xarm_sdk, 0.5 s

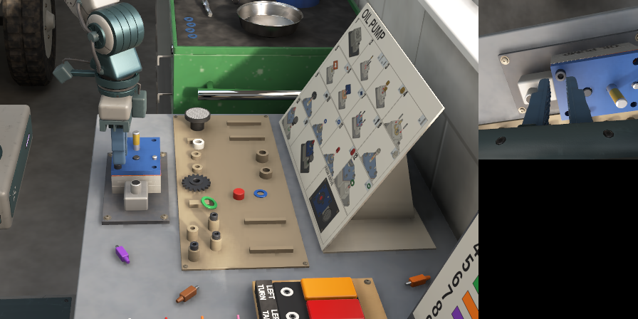R 383 -212 83, 0 0 -100, 9 100 0, 17. Base. Camera 431 -1311 766, 12 84 -53, 99 -11 5
arm.set_servo_cartesian([383.1, -212.2, 83.0, 179.9, 0.2, 174.9])
arm.set_gripper_position(132)
base.move(0.0, 0.0, 0.0)

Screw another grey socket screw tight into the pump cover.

arm.set_servo_cartesian([428.5, -243.9, 83.3, 179.9, 0.0, 222.2])
arm.set_gripper_position(217)
